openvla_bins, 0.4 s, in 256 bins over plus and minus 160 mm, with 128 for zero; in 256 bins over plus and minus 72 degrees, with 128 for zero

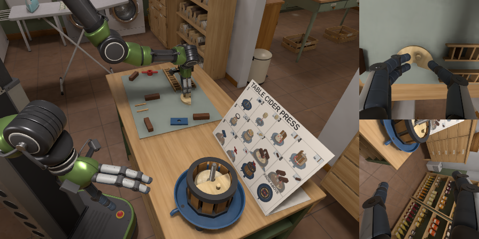R -121 171 524, 76 54 37, 64 -52 -56, 126, tips 0 -75 146, 12 74 147, -12 74 147. L 27 -162 1228, -1 74 67, -25 -65 72, 35, tips 0 27 146, 12 -25 147, -12 -25 147. Base. Camera 773, 1 -74 -67

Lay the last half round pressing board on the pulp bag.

128 128 128 128 128 128 255 128 128 128 128 128 128 128 128 128 127 138 138 128 128 128 49 128 124 128 128 132 128 128 133 128 128 128 128
